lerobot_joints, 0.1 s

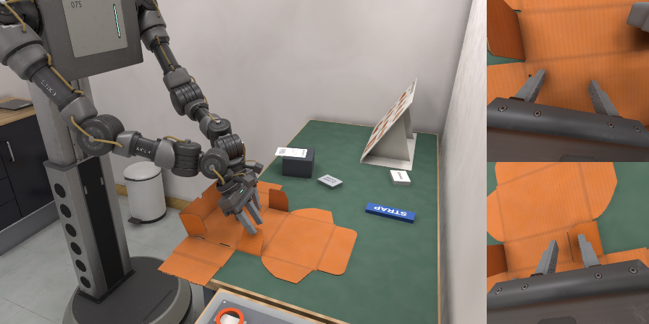R joints 34 -6 -26 48 1 -50 26, 689 -78 874, 53 7 -84, 3 -100 -7, 36. L joints 32 -7 -32 50 -11 -59 27, 611 27 837, 34 -10 -93, -28 -96 0, 76. Torso joints 934. Base. Camera 1074 -835 1476, -43 79 -43, 88 47 -3
{"right_j1.pos": 34.2, "right_j2.pos": -5.9, "right_j3.pos": -26.1, "right_j4.pos": 47.6, "right_j5.pos": 0.7, "right_j6.pos": -50.5, "right_j7.pos": 26.4, "right_grip.pos": 33, "left_j1.pos": 31.5, "left_j2.pos": -6.7, "left_j3.pos": -32.4, "left_j4.pos": 49.7, "left_j5.pos": -10.8, "left_j6.pos": -59.4, "left_j7.pos": 27.1, "left_grip.pos": 69, "t1.pos": 934.3, "forward.pos": 0.0, "left.pos": 0.0, "turn_left.pos": 0.0}

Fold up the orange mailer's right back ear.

{"right_j1.pos": 35.4, "right_j2.pos": -4.6, "right_j3.pos": -23.7, "right_j4.pos": 47.5, "right_j5.pos": -1.9, "right_j6.pos": -52.3, "right_j7.pos": 25.7, "right_grip.pos": 30, "left_j1.pos": 32.9, "left_j2.pos": -7.8, "left_j3.pos": -32.6, "left_j4.pos": 43.2, "left_j5.pos": -10.2, "left_j6.pos": -55.6, "left_j7.pos": 26.5, "left_grip.pos": 69, "t1.pos": 933.0, "forward.pos": 0.0, "left.pos": 0.0, "turn_left.pos": 0.0}
